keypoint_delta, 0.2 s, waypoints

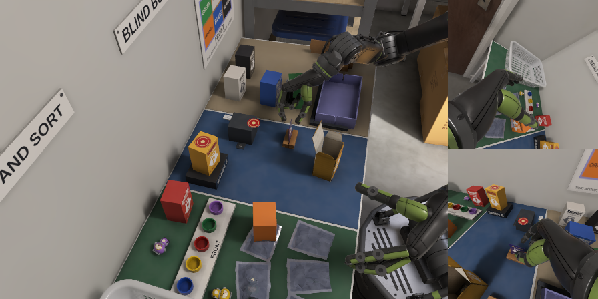R 129 714 719, -17 82 -54, -95 0 30, 11, tips 15 28 124, 15 66 125, 7 44 74, -10 40 66, -22 39 60. L 173 532 292, -91 22 34, 26 -33 91, 96, tips 15 12 123, 21 -106 124, 4 -106 125, -13 -107 122, -28 -104 102. Base. Camera 789, -6 75 65, 100 7 0

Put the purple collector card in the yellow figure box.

R498510494496500500505499497t500499500i501500500m500500500r499500500l500500500 L500500499501500500501500500 B500500500
